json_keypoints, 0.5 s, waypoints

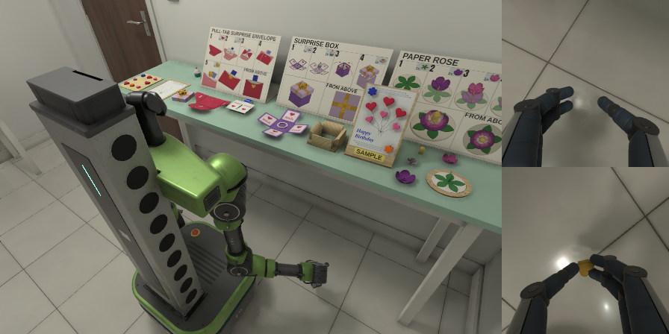R 329 -460 85, 12 -9 -99, -58 -82 1, 14, tips 0 -18 146, 12 15 146, -12 11 147. L 272 458 101, 46 18 -87, 37 -93 0, 35, tips 0 27 145, 12 -25 147, -12 -25 147. Base. Camera -357 -665 1446, 60 47 -65, 57 -82 -7
{"right": {"points": [314.7, -448.5, 203.7, 338.4, -445.9, 84.9, 318.9, -473.4, 85.2], "thumb": [0.0, -17.6, 145.9], "index": [11.5, 15.1, 146.4], "middle": [-11.5, 11.3, 147.1]}, "left": {"points": [216.5, 435.8, 205.8, 281.8, 432.0, 101.5, 261.7, 483.1, 101.5], "thumb": [0.0, 26.8, 145.5], "index": [11.5, -25.2, 146.8], "middle": [-11.5, -25.2, 146.8]}, "base": [0.0, 0.0, 0.000]}

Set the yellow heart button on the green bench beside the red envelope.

{"right": {"points": [231.4, -446.2, 251.5, 273.3, -455.2, 138.9, 264.6, -473.2, 138.9], "thumb": [0.0, -14.9, 145.1], "index": [11.5, 15.0, 145.9], "middle": [-11.5, 7.7, 146.7]}, "left": {"points": [216.6, 435.8, 209.4, 281.9, 431.9, 105.2, 261.7, 483.2, 105.1], "thumb": [0.0, 27.0, 144.9], "index": [11.5, -25.2, 147.2], "middle": [-11.5, -25.2, 147.2]}, "base": [0.0, 0.1, 0.000]}
